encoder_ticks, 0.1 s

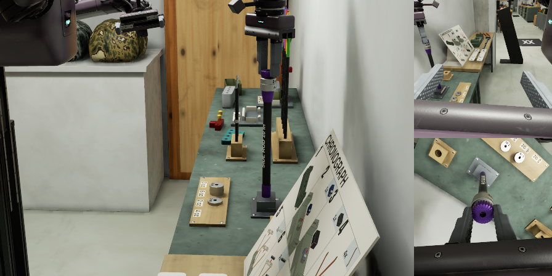R joints 121 20 -132 62 -77 39 89, 617 -236 330, 0 0 -100, -59 81 0, 28. L joints -49 53 48 140 -50 52 -138, 297 157 382, 9 -99 -7, -99 -8 -14, 110. Torso joints 780. Base. Camera 478 -1564 583, 0 96 -29, 100 0 -1
3419,2281,547,2751,1170,2491,3060,28,1495,2656,2598,3637,1478,2645,476,110,780,0,0,2048

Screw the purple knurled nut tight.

3421,2287,550,2757,1160,2487,3374,0,1494,2653,2601,3640,1476,2645,478,110,780,0,0,2048
